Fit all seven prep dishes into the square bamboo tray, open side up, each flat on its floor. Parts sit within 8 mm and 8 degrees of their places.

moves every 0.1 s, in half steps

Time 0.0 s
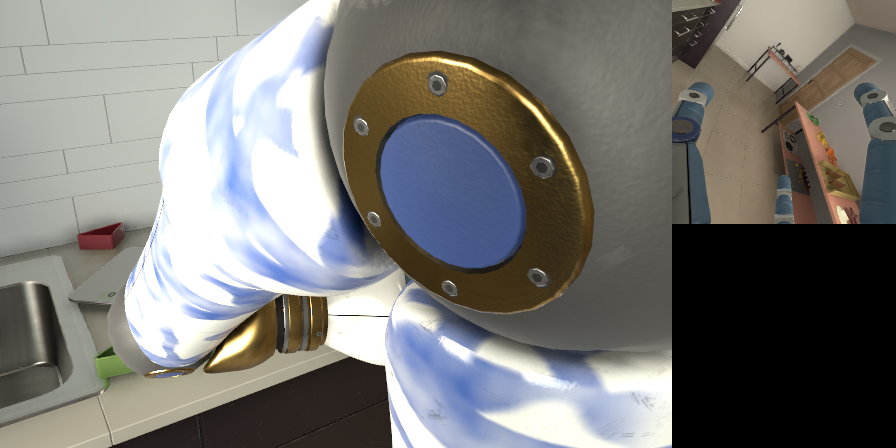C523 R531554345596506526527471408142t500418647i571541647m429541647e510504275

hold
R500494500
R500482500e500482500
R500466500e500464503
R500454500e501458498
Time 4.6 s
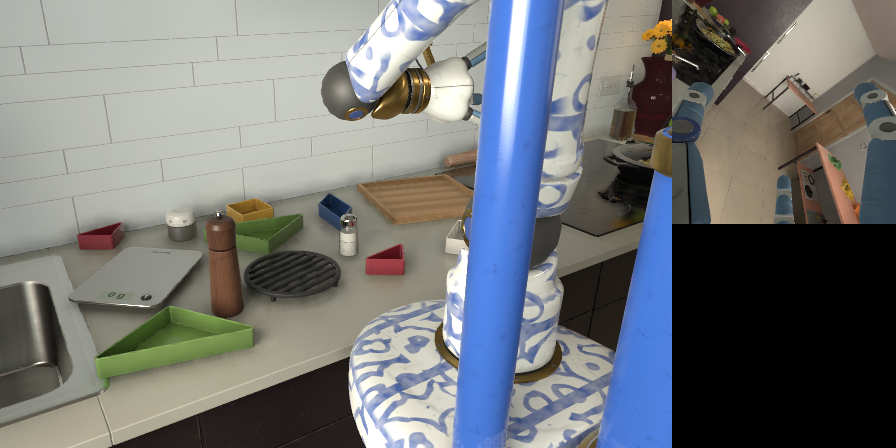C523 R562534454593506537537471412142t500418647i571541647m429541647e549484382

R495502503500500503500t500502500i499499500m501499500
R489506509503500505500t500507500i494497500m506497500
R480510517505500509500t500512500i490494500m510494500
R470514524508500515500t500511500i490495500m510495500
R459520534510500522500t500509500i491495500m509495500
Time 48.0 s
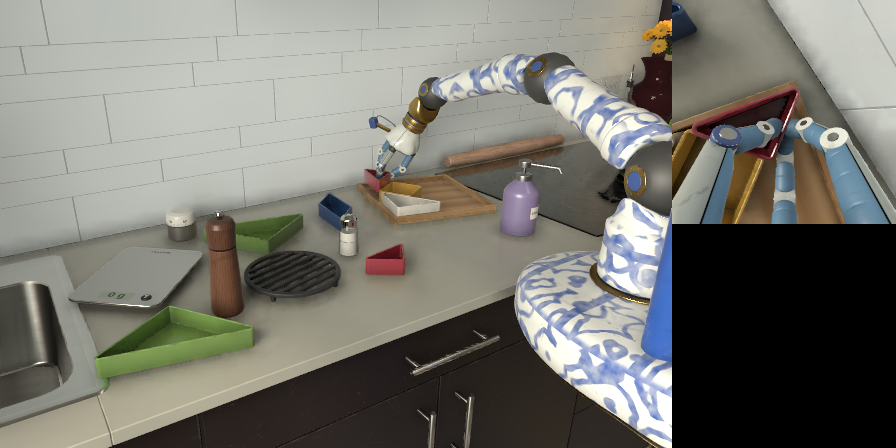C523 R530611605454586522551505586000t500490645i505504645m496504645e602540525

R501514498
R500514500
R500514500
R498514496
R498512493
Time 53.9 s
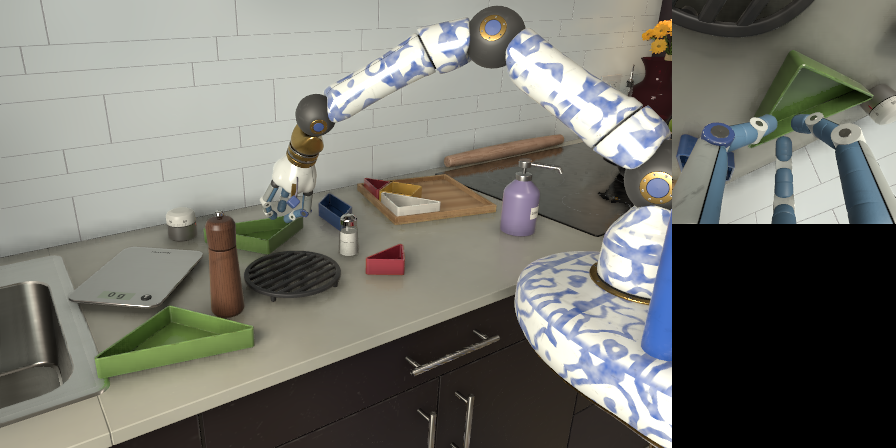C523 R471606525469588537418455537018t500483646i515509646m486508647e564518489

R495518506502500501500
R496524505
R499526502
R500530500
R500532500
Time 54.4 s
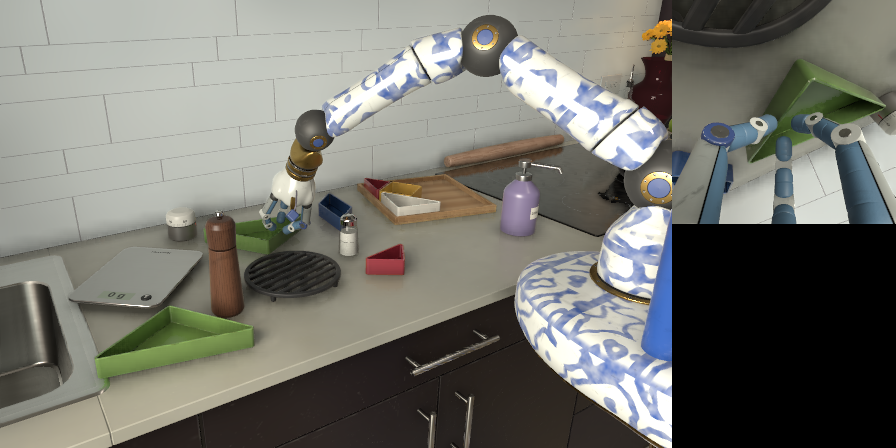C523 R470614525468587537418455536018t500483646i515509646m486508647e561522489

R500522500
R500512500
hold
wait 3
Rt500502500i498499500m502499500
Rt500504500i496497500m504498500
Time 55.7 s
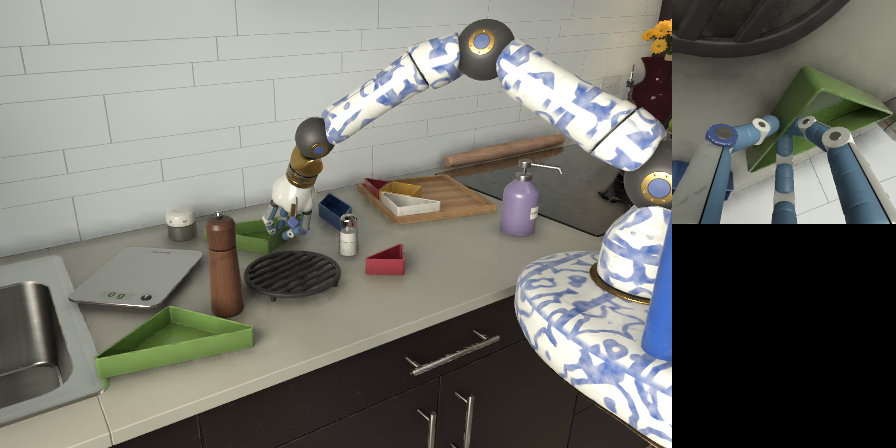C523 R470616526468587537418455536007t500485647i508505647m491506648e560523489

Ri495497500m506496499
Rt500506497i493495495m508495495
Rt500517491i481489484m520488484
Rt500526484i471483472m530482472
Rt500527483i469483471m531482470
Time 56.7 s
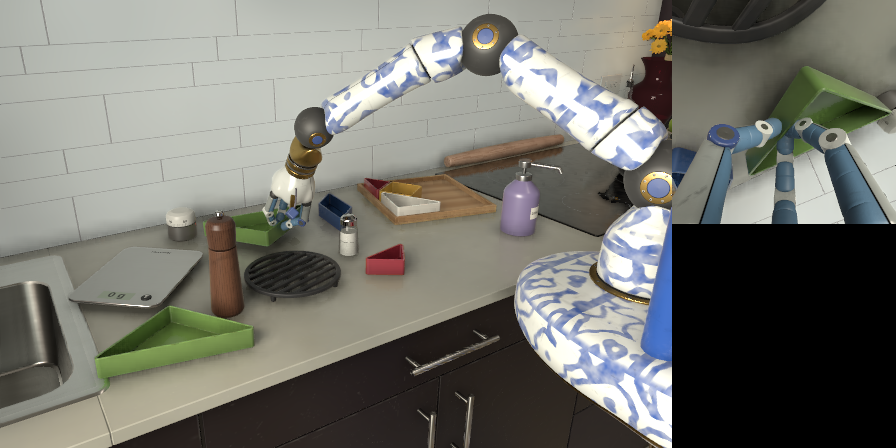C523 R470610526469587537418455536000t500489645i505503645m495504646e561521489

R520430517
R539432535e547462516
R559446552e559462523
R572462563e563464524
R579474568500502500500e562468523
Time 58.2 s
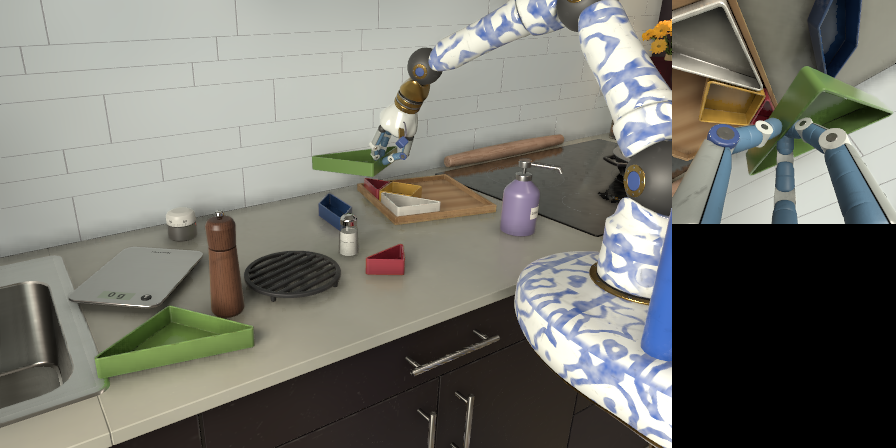C523 R530591576470588538420455540000t500489645i505503645m495504646e606506505

R584498570e555516525
R582498571502502501500e549520525
R580500569e546524526
R581504568500502500500
R577504564
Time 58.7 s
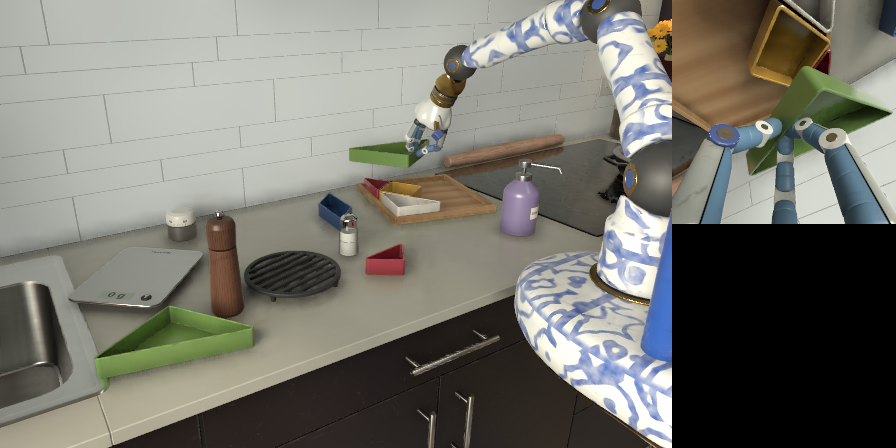C523 R552592595471588538420456541000t500489645i505503645m495504646e620512512

R564508554502502501500
R551510545502502501500
R534508528
R518508515
R508504506
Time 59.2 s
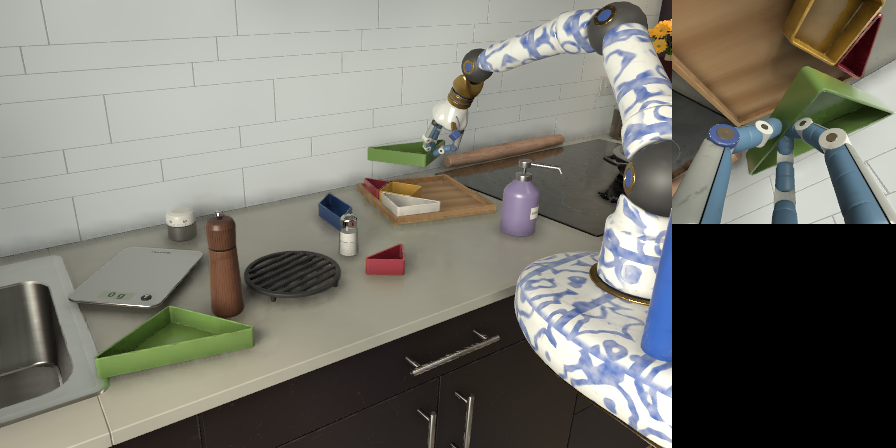C523 R562595604471588539421455541000t500489645i505503645m495504646e625518516

hold
hold
hold
hold
R502514501500500503500
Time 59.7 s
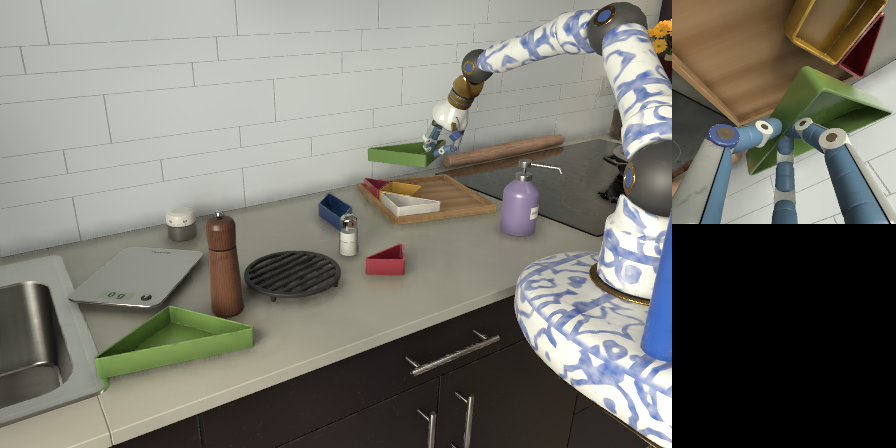C523 R562595604471587539421455541000t500489645i505503645m495504646e625518516

R505532504499500504500
R505548504
R503554503500500503500
R500542500
R500524500
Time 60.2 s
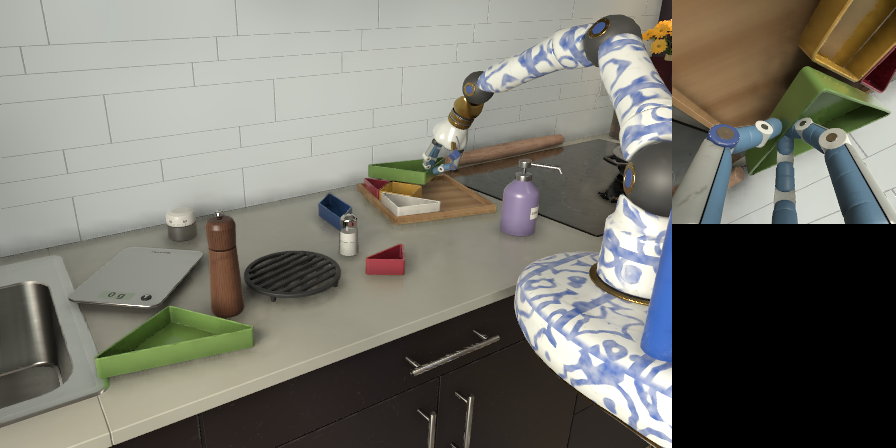C523 R563608605469587538422454542000t500489645i505503645m495504646e626523519

R501516496
R501514493
R501514496
R500512497
R500512500
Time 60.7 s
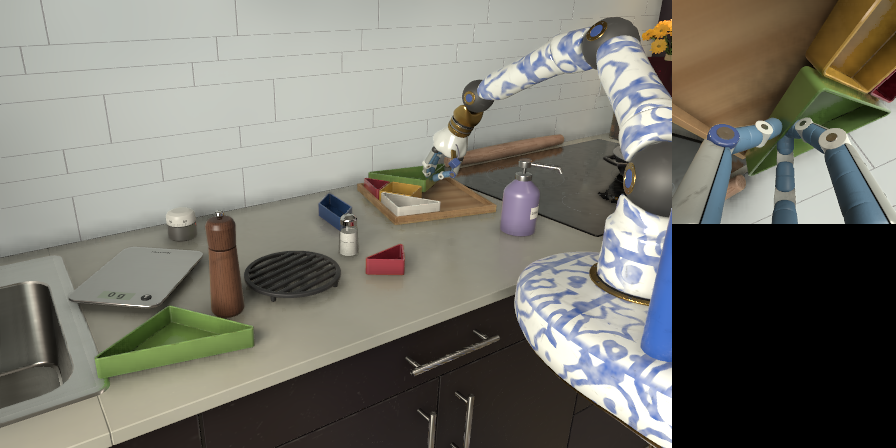C523 R563612604469587538422454542000t500489645i505503645m495504646e625524520

R500514500
R497514500
R494512501
R496506502
R499504502
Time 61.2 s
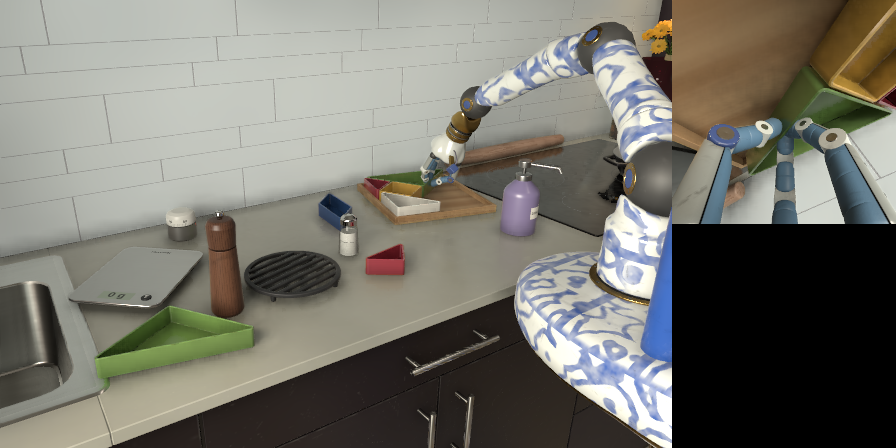C523 R562615604469587538422454542000t500489645i505503645m495504646e624526521

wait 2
R500502500t500518490i476486480m524485480
Rt500506497i491495495m509494495
Rt500499500i501500500m499500500
Rt500499500i501500500m499500500
R500502500t500498499i501500499m499500499
Rt500498500i501500499m499500499
Rt500496500i502501499m497501499
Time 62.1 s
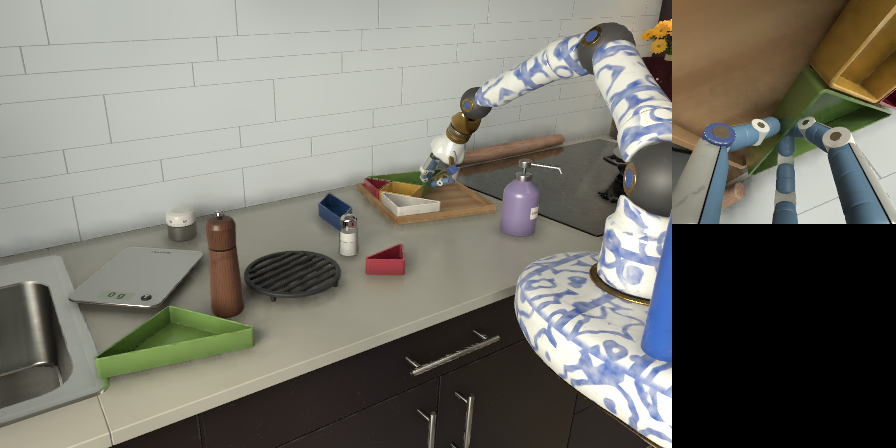C523 R562616604469587538422454542006t500486644i508505646m493507646e624527521

Ri503501499
Rt500497500
Rt500501500i501500500m499500500
R500498500t500503500
R500490500t500504500i501501501m499500500
R498478499498500499500t500502501i503502501m497501501
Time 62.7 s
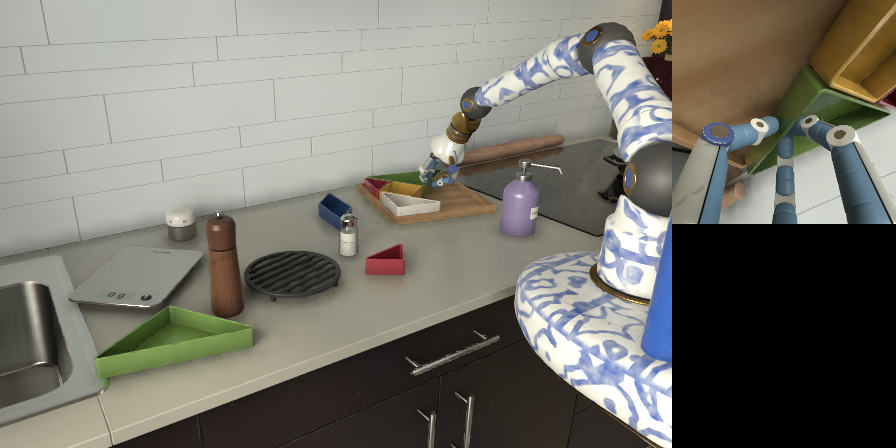C523 R562615604469587538422454542010t500486645i510506645m491507646e624526521

R498460496
R495446488497502500500m497501500e509476486
R483452457493504499500t500499500i502501500m498501500
R471462426487504497500t500498500m498500500
R465472408484506497500t500497500i502500500
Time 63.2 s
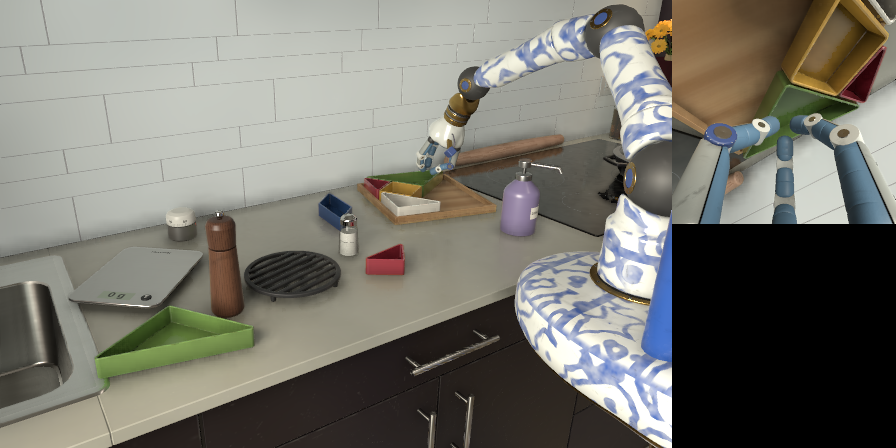C523 R558604595471589534422457546014t500486646i513508646m487509646e624517516

R463480401483506496500t500498501
R461484400483506496500t500498501
R461486400483506496500m499500501
R461490400483506496500m499500500
R461492400483508496500
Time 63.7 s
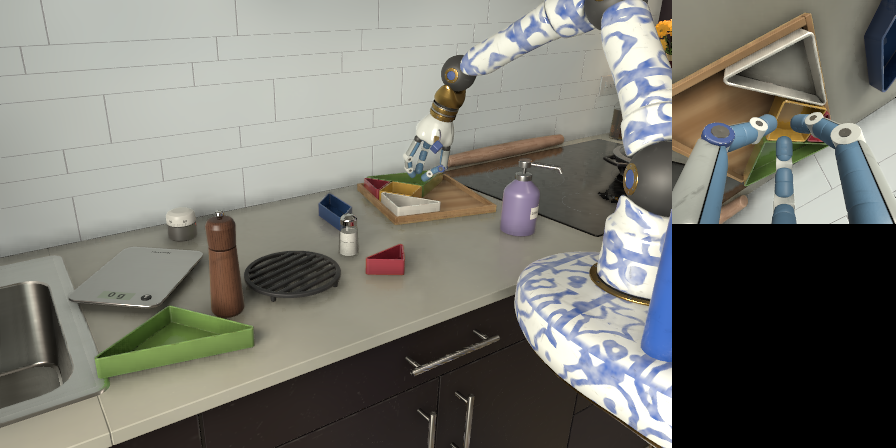C523 R548600568476594523424467556018t500483647i514508646m486508647e617505505

R461494400483508496500
R461494400483506496500e479480475
R461496400484506494500e480482478
R462498398484508494500
R461500400484508494500
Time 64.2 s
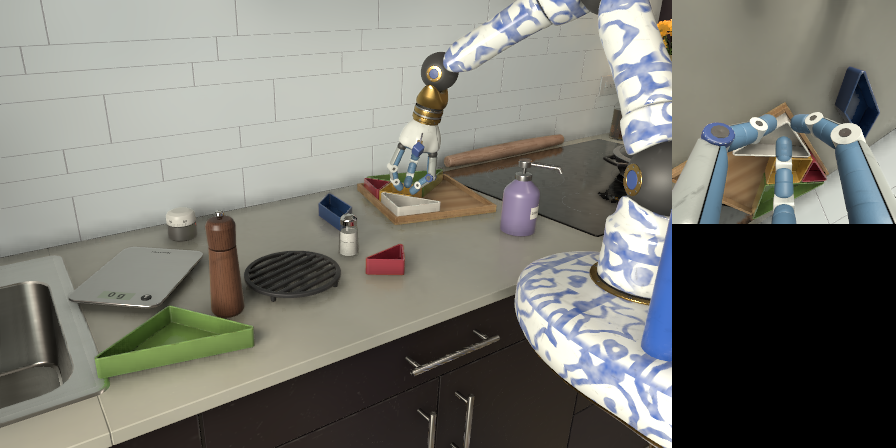C523 R538599540481598511428479566018t500483647i515508646m486508646e611498497

R461500400484506494500
R463504401484506494500
R463508401484506494500
R464514402484508494500
R465518408484508494500
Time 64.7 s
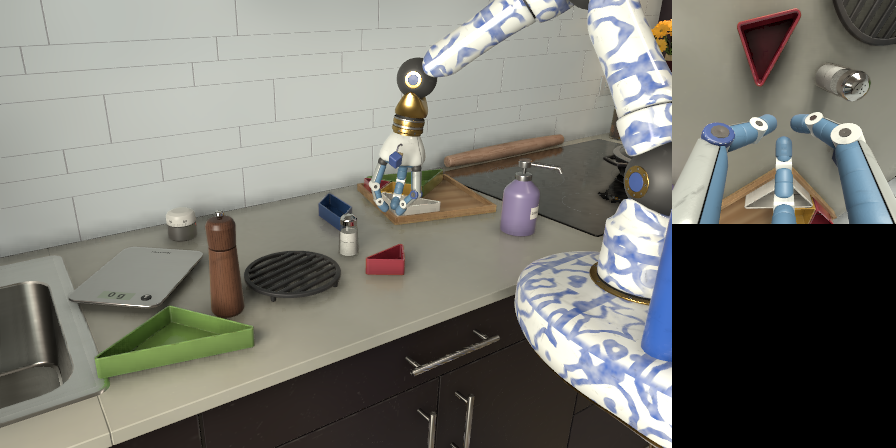C523 R528600513487599498432492573018t500483647i515508646m486508646e602496492

R471522426488506495500e471514507
R479526444490504497500e475516511
R489524467491502498500
R494520485
hold
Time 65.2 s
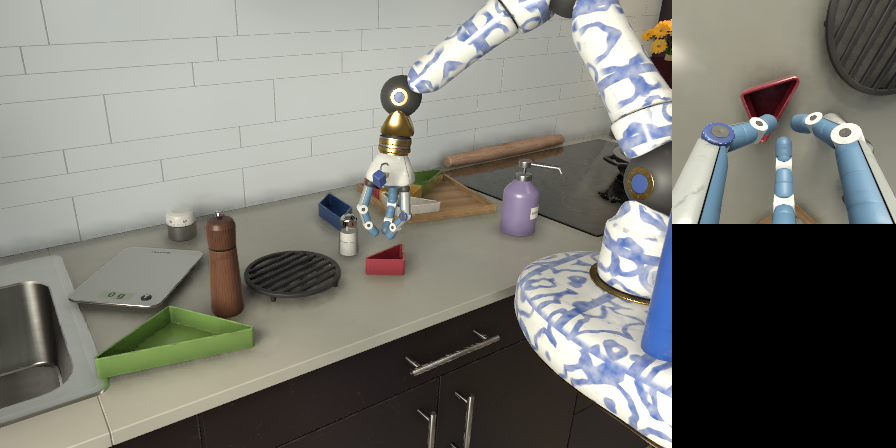C523 R522607499490599490435501576018t500483647i515508646m486508646e595500494

R500502500
hold
hold
R500508503498500499500
R500518503498498499500
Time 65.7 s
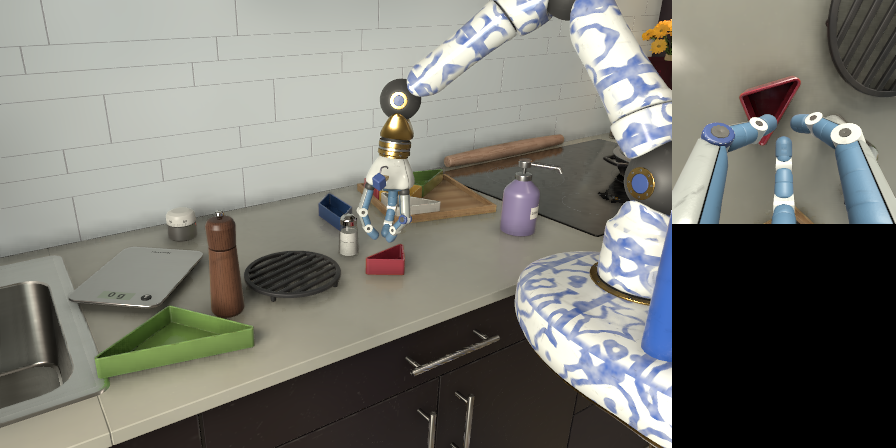C523 R522608500490599490434501575018t500483647i515508646m486508646e595500494

R500526503
R502530501500498500500
R500530500
R500526500
R501520498
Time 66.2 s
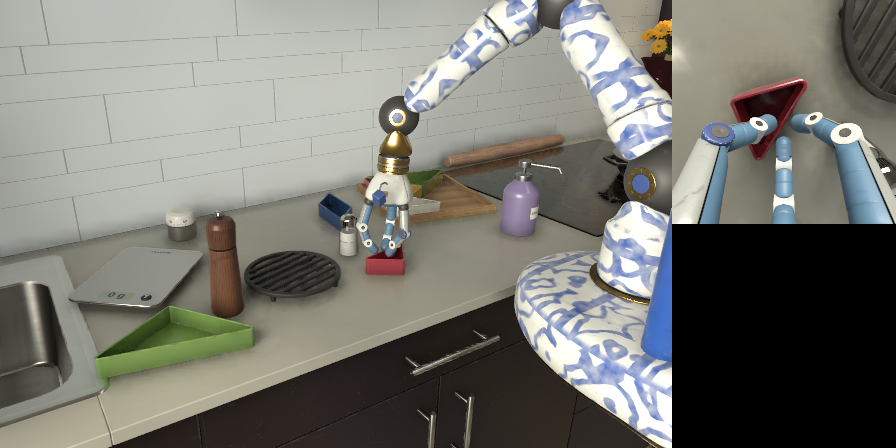C523 R523616500491599489433502575018t500483647i515508646m486508646e592504497

R500512500
hold
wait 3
Rt500503500i498499500m502499500
Rt500505500i496498500m504498500
hold
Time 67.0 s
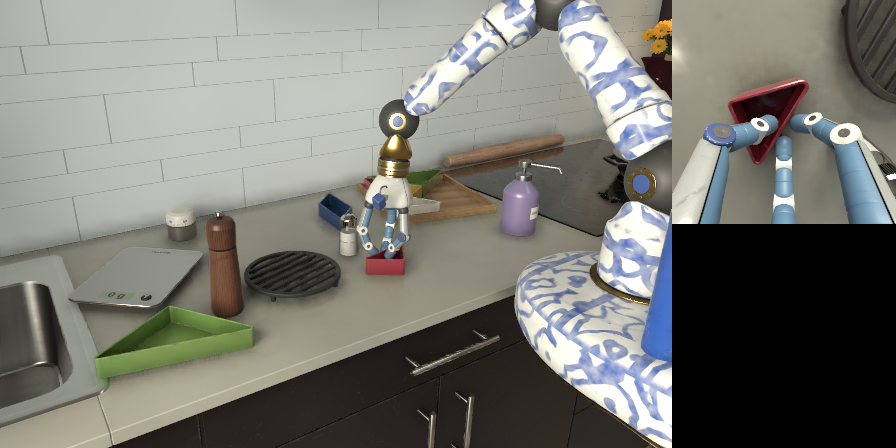C523 R522617500490599489433501575014t500485647i513507646m487508646e591504498

Rt500505500i496498500m504498500
Rt500505500i496498500m504498500
Rt500501500i496498500m504498500
Rt500499500i501500500m504497500
Ri501500500m505497500
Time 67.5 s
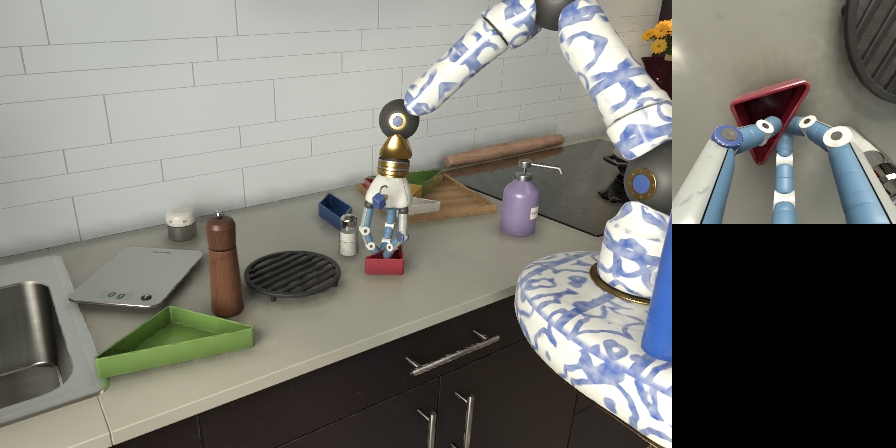C523 R522617500490599489433501575007t500488647i509506647m491506647e591504498

Rm505496499
Rt500508497i492495496m507495495
Rt500519490i479488486m519488485
Rt500528482i469482474m528483473
Rt500528481i469482472m529482471
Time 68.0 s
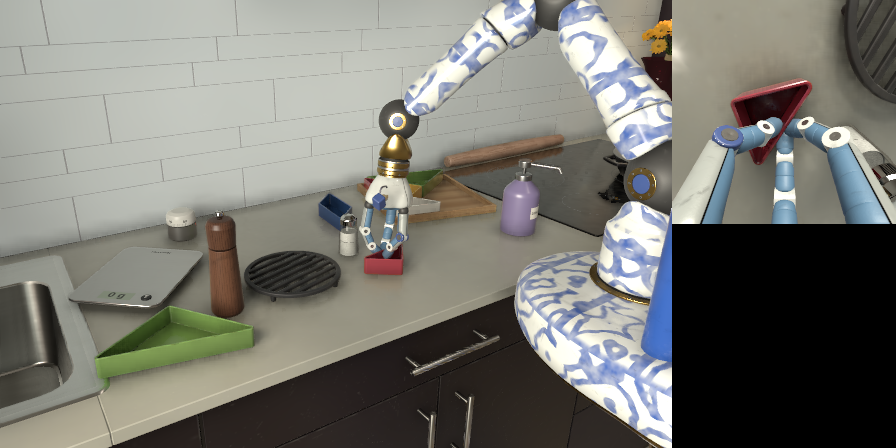C523 R522617500490599489433501575000t500490646i506504645m496504646e591505498

R500490500i470482472
R500480500m529482472
R503474503500492500500
R505472507500482500500
R507472516500474500500
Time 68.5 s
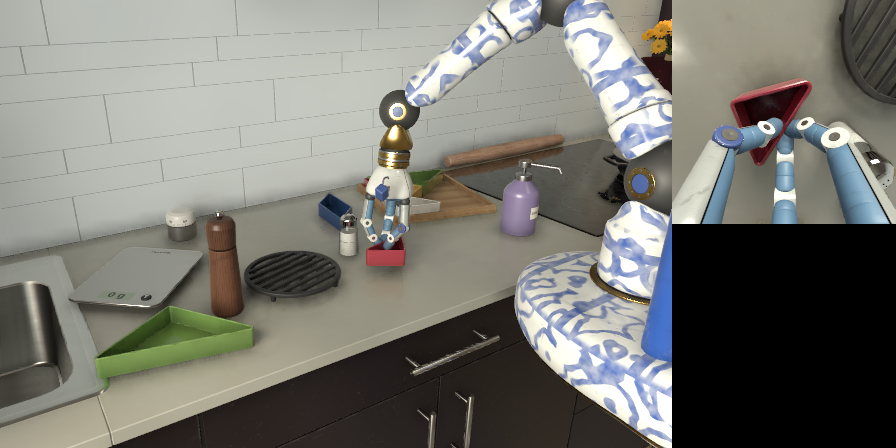C523 R523612500491599489429501570000t500491646i506504645m496504645e593503497

R509472523500468500500
R513476529500464500500
R516480534500464500500
R517484535500464500500e522516526
R519486537500464500500e521516525
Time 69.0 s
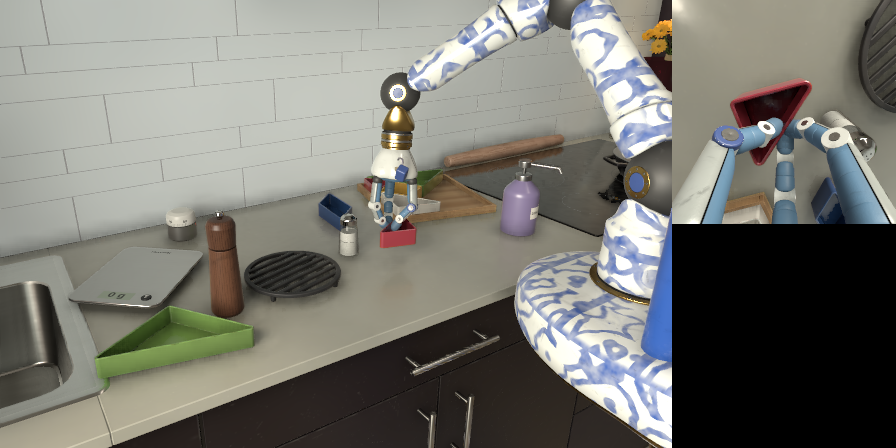C523 R527606508495599487410501543000t500491646i506504645m496504645e599505502

R518488538500462500500
R519488537500462500500
R517490535500464500500
R518490538500464500500
R519492537500464500500
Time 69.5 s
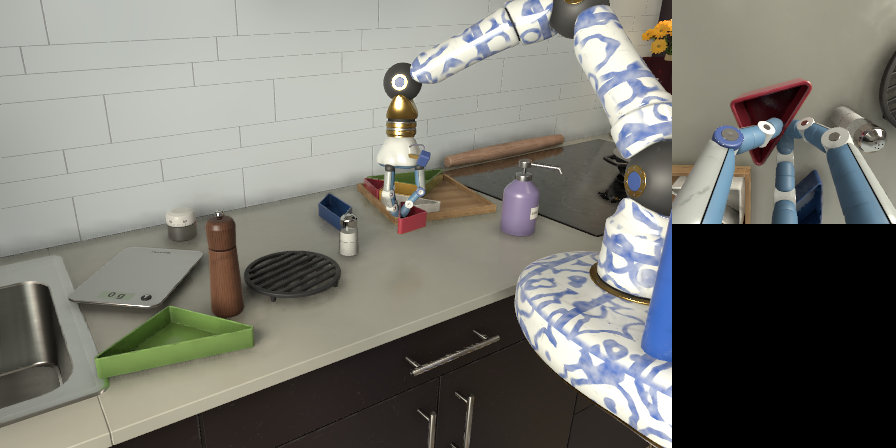C523 R532603519500599485400501509000t500491646i506504645m496504645e603509507

R519494537500464500500
R519494537502464501500
R518494538503464500500
R518494538501464498500
R518494538500462500500
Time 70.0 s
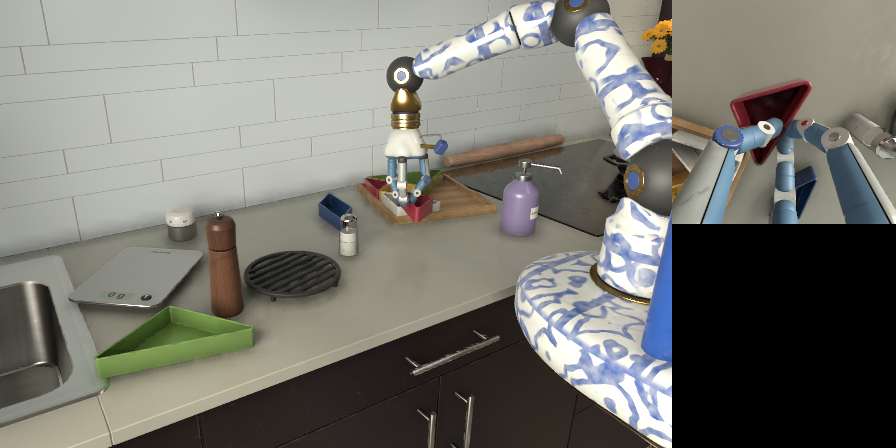C523 R537601529505599486403501474000t500491646i506504645m496504645e606513511

R519496537500462500500e512520517
R519496537500464500500
R518496538502464501500
R518496538503464500500
R519496537501464498500
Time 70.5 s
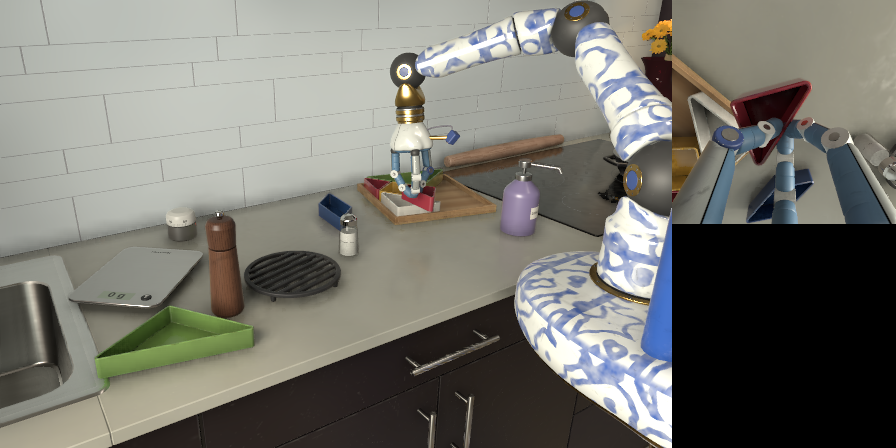C523 R542600539509599489418500442000t500491646i506504645m496504645e608517515

R519498537500464500500
R519500537502462501500
R519498537502462501500
R518498538500464500500
R519498539501464498500
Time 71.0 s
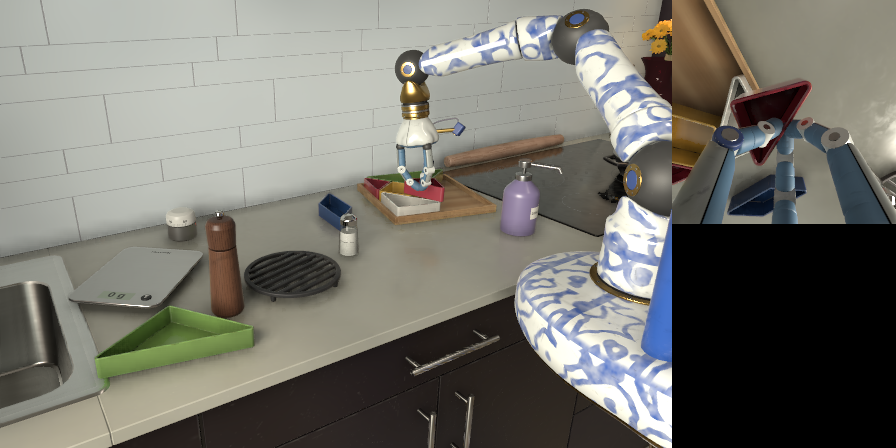C523 R547600550512599492443500418000t500491646i506504645m496504645e610521518

R519498537503464500500e509516511
R519500537502464501500
R520500538502464501500
R519500537501464498500
R519502537501464498500
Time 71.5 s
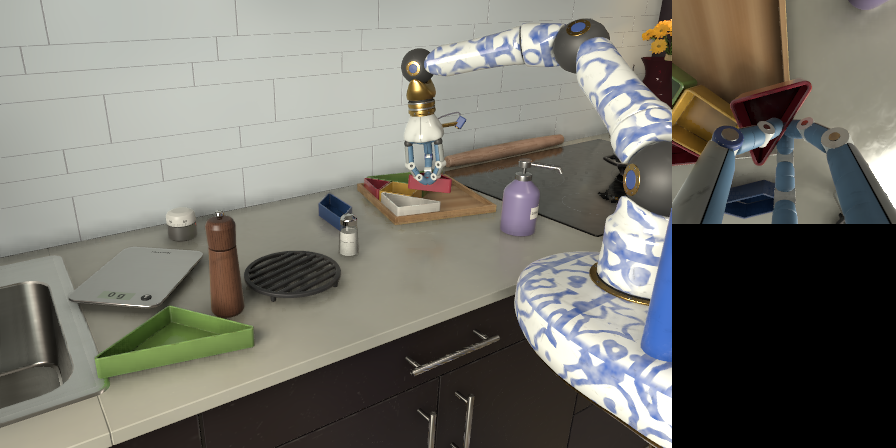C523 R553600560514599497475500403000t500491646i506504645m496504645e612525520

R519502537502462501500
R519502537502462501500
R519504537500464500500
R516506537501464498500
R516506534503466500500
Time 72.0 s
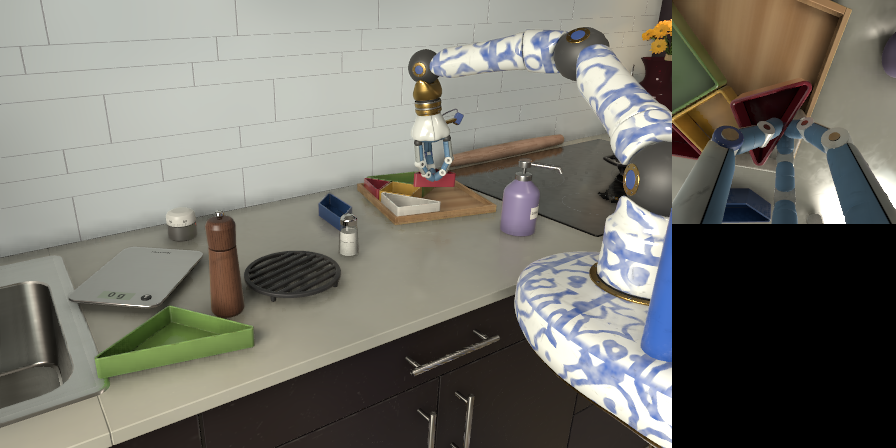C523 R558601571514599501510500400000t500491646i506504645m496504645e614529522

R515506528502470501500
R513508522502476501500
R507508514502484501500
R503506505500492500500
hold
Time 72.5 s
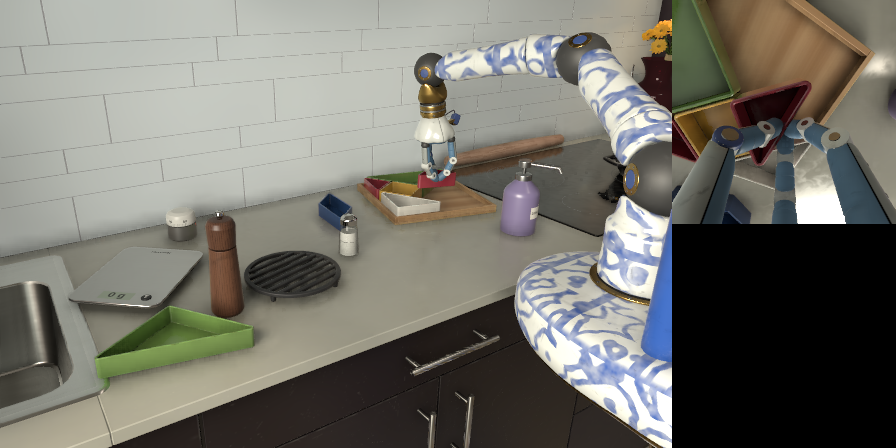C523 R561603576513599504529500404000t500491646i506504645m496504645e616531523

hold
hold
R494502498504498498500
R490506494504496495500e493504502
R491510495504496495500
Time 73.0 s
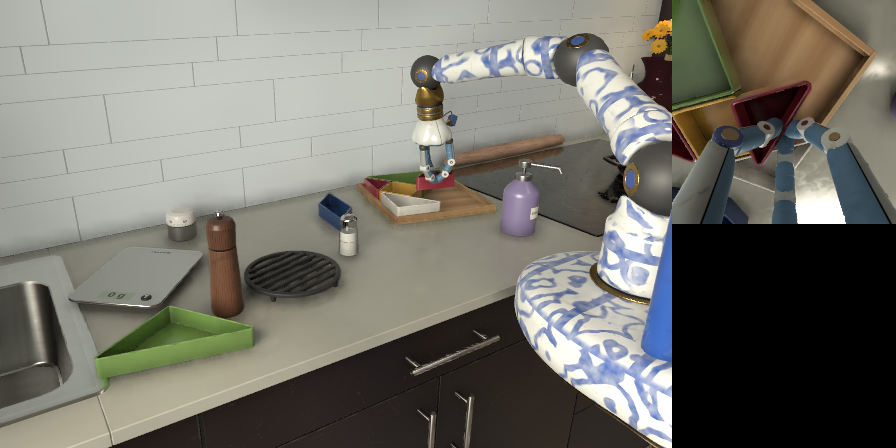C523 R559605575515599506531502405000t500491646i506504645m496504645e615531523

R494514498
R497516497
R498516499
R498520499
R497524500
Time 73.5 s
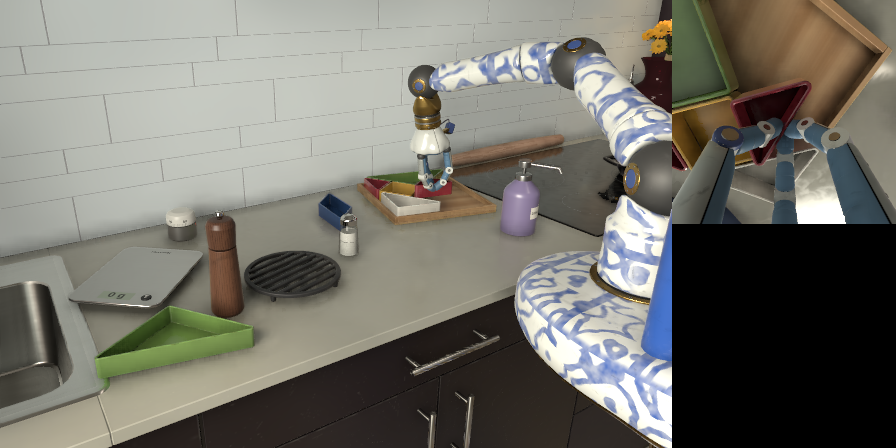C523 R558610575515599507531502405000t500491646i506504645m496504645e614533524

R497524500
R500522500
R500518500
R500512500
R500508500
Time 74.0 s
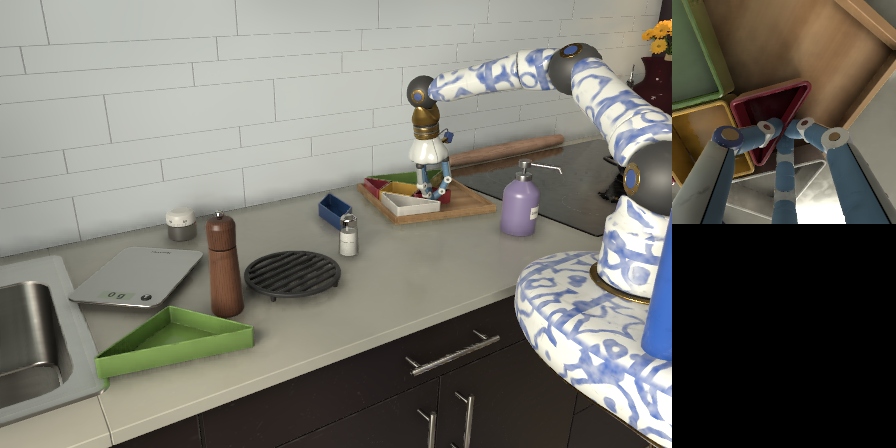C523 R558615575515599507532502405000t500491646i506504645m496504645e613536525

R502506501
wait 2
Rt500521487i476486481m523485480
Rt500507497i491495495m509494495
Rt500499500i501500500m499500500
Rt500499500i501501500m499501500
Rt500499499i501501499m499501499
R500502500t500498499i501501499m498501499
Rt500495500i504502500m494503500
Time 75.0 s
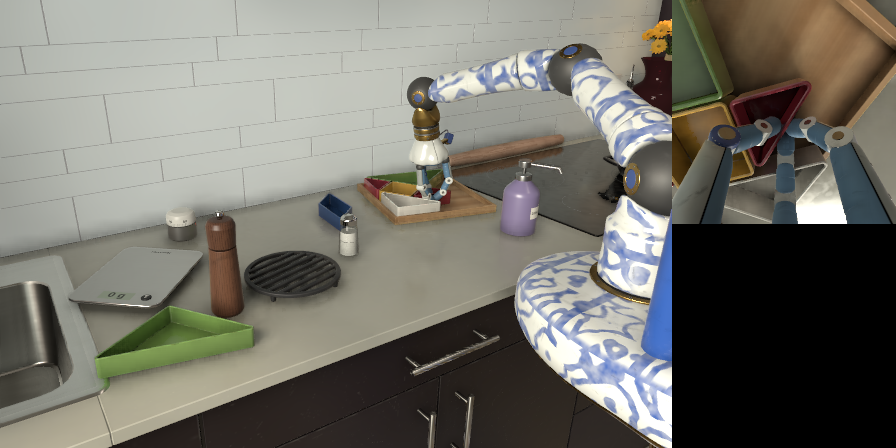C523 R558616576515599507531502405005t500488646i508506645m494506646e613536525

Rt500494500i505502501m493503501
Ri505502501m493502501
Rt500499500i504501501
R500498500
R500492500m497501501
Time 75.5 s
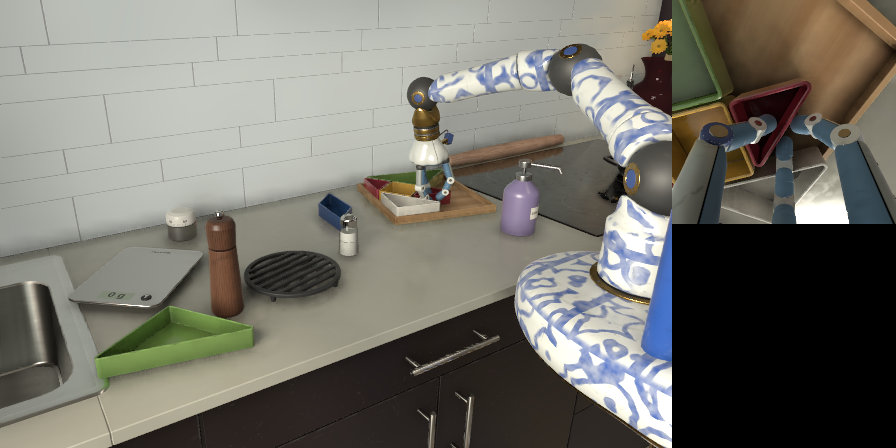C523 R558616576515599507531502405017t500483646i514508646m486508646e613536525

R500480500
R498466499500504500500m499500500
R494456498502508501500
R477460494505516504500e491486492
R459470489508526506500e482492493
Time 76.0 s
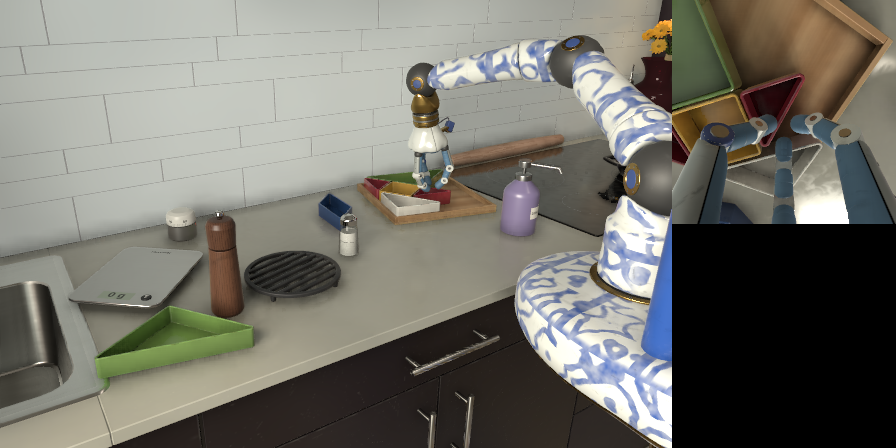C523 R557608575515599508527504404018t500483646i514508646m485508646e612532524

R451480487508532509500
R446486486508534509500
R445490485508534509500
R443492484508532509500
R445494485507532511500
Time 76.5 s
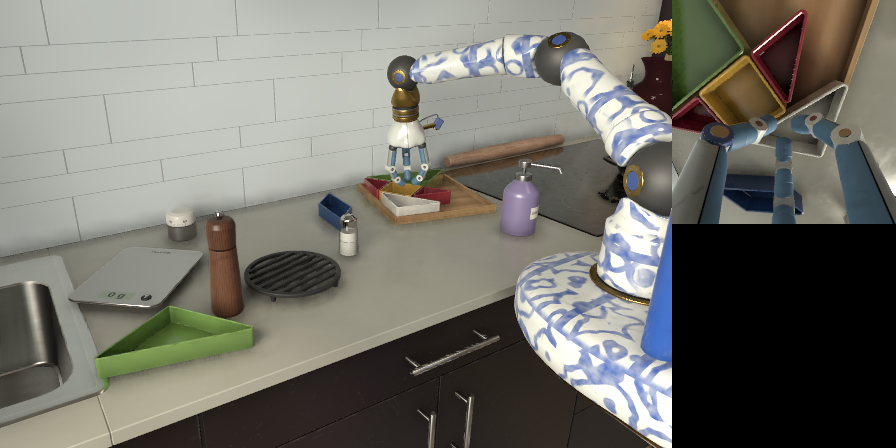C523 R541603571509599512493513401018t500483646i514508646m485508646e604530521

R445496485507532511500
R446496486505534509500
R445496485505534509500
R445498485505532512500e470506493
R446498484505532512500e471508494
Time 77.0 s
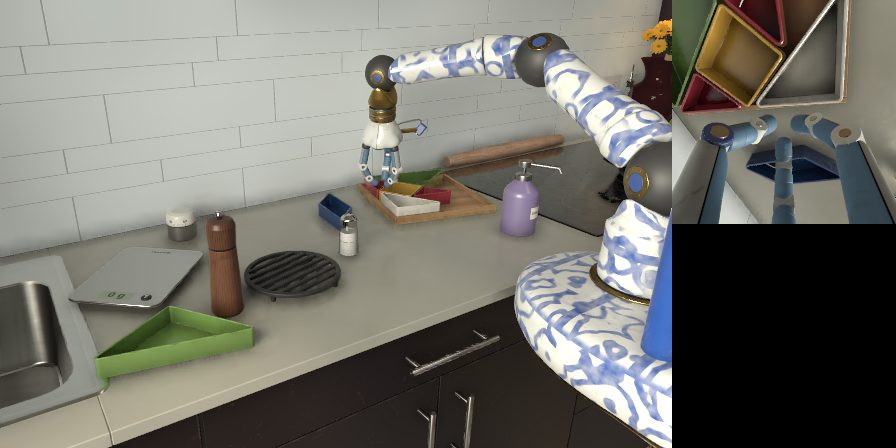C523 R526602567504599516462516409018t500483646i514508646m485508646e594531519

R445500485505532512500
R445502485505532512500
R446502486504532511500
R445502485504532511500
R445504485504532514500
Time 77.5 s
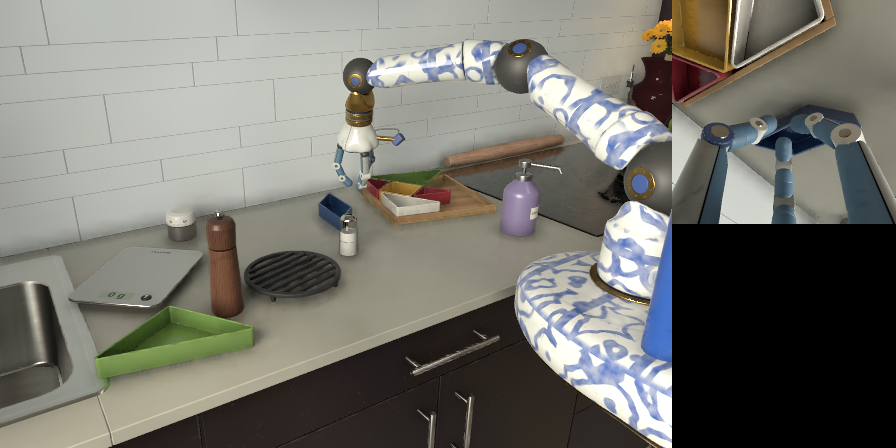C523 R510603564498598520434514426018t500483646i514508646m485508646e584533516

R446504484504532514500
R448506485503532513500
R449510486503530513500
R458510488501524511500
R468510492502520510500
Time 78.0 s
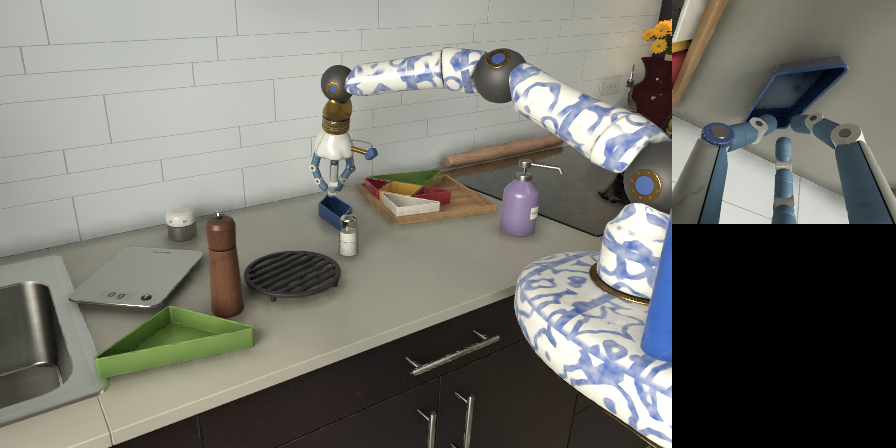C523 R496605560493597523415506448018t500483646i514508646m485508646e574537511

R480510496502514507500
R490510497500508503500
hold
hold
hold
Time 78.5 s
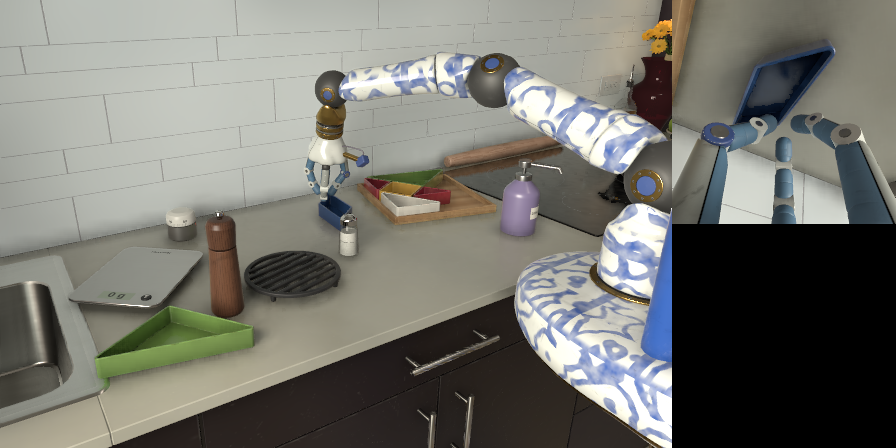C523 R493607559492597525411504455018t500483646i514508646m485508646e571539510

hold
R497508500502498501500
R493518499
R493522499500498500500e496520505
R496524499
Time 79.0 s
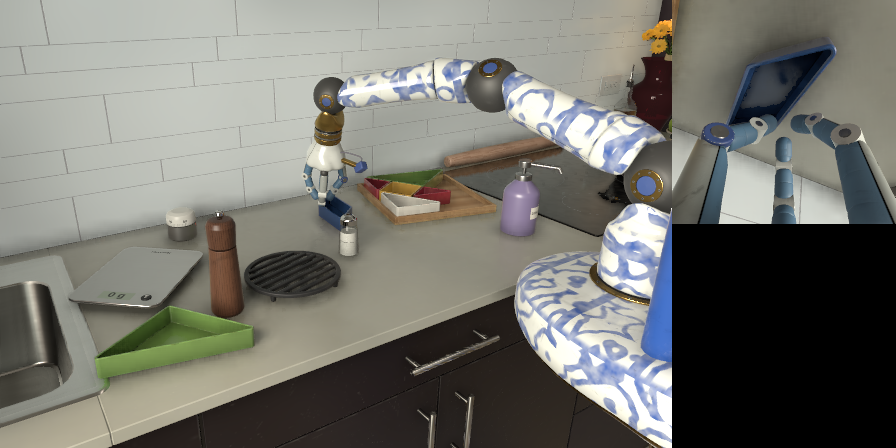C523 R492611559491596525411504454018t500483646i514508646m485508646e571541511

R500526500
R502524501
R500518500
R500512500
hold
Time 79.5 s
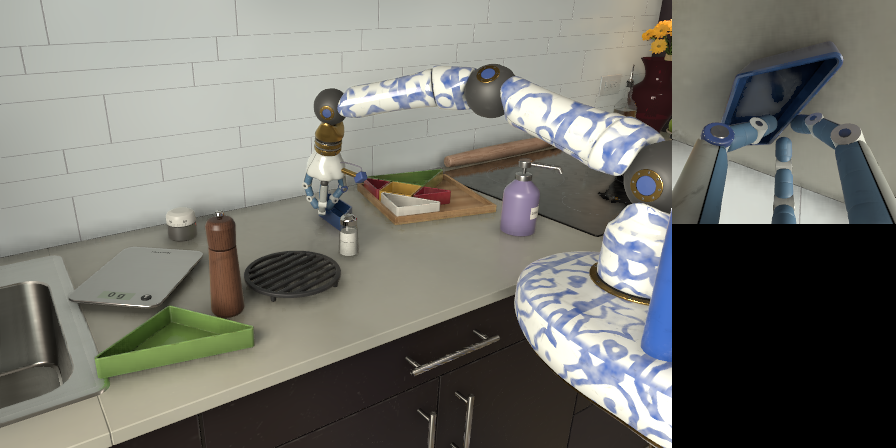C523 R492616559491596525411504454018t500483646i514508646m485508646e571543511

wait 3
Rt500502500i498499500m502499500
Rt500504500i496498500m504498500
hold
Rt500504500i496498500m504498500
Rt500504500i496498500m504498500
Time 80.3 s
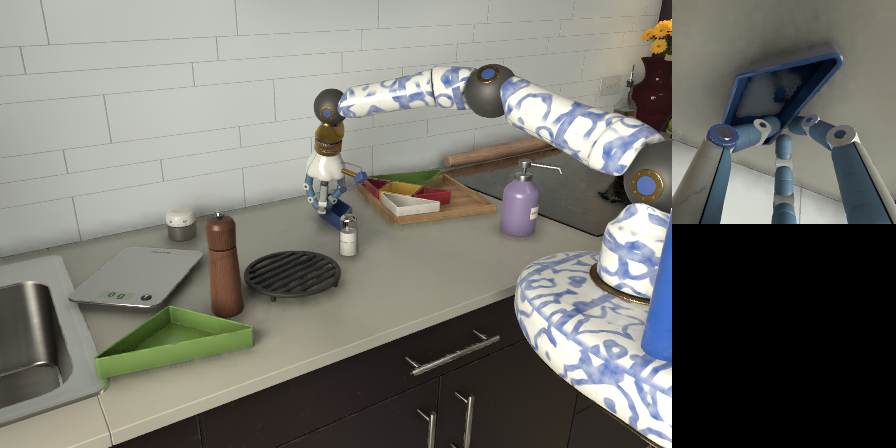C523 R492616559491596525411504454010t500487646i511507646m488507646e571543511

Rt500504500i496498500m504498500
Rt500499500i496497500m504498500
Ri496497500m500499500
Ri495496500m499500500
Rt500512495i488492492m512492492
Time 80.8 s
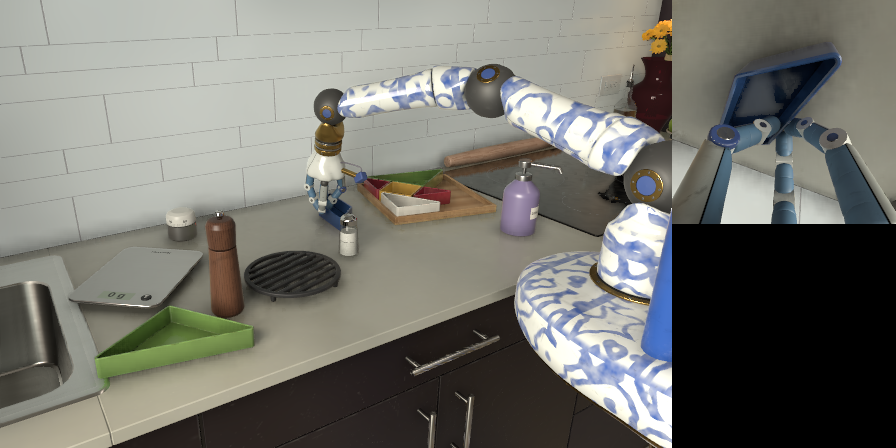C523 R492616559491596525411504454006t500487647i507505648m491505647e571543511

Rt500522488i477486480m525486481
Rt500529481i470482468m533481470
Rt500527482i470482470m531482472
R501490498i471482471
R501480498500498500500
